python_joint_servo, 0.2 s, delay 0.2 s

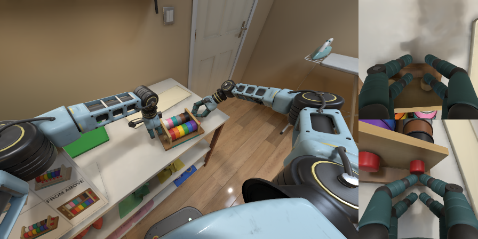R joints 82 69 -101 77 -41 57 154, 537 -327 822, 24 66 -71, 93 6 37, 1, tips 19 -8 130, 19 9 131, -19 9 131, -19 -9 131. L joints 94 -2 -104 67 -85 77 73, 499 -69 833, 7 0 -100, 99 7 7, 19, tips 19 18 131, 19 -17 131, -19 -17 131, -19 18 131. Torso joints 612. Base. Camera 126 -36 1311, 61 -28 -74, -41 -91 0
right.servo_j([1.436, 1.205, -1.769, 1.342, -0.714, 0.999, 2.687])
right.gripper.move(0.001)
right.move_thumb(0.019, -0.008, 0.130)
right.move_index(0.019, 0.009, 0.131)
right.move_middle(-0.019, 0.009, 0.131)
right.move_ring(-0.019, -0.009, 0.131)
left.servo_j([1.633, -0.037, -1.812, 1.170, -1.485, 1.346, 1.272])
left.gripper.move(0.019)
left.move_thumb(0.019, 0.018, 0.131)
left.move_index(0.019, -0.017, 0.131)
left.move_middle(-0.019, -0.017, 0.131)
left.move_ring(-0.019, 0.018, 0.131)
torso.move(0.612)
base.move(0.000, 0.000, 0.000)

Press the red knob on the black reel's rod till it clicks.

right.servo_j([1.437, 1.202, -1.771, 1.371, -0.725, 0.977, 2.711])
right.gripper.move(0.004)
right.move_thumb(0.019, -0.010, 0.131)
right.move_index(0.019, 0.010, 0.131)
right.move_middle(-0.019, 0.010, 0.131)
right.move_ring(-0.019, -0.010, 0.131)
left.servo_j([1.624, -0.073, -1.810, 1.124, -1.483, 1.349, 1.262])
left.gripper.move(0.018)
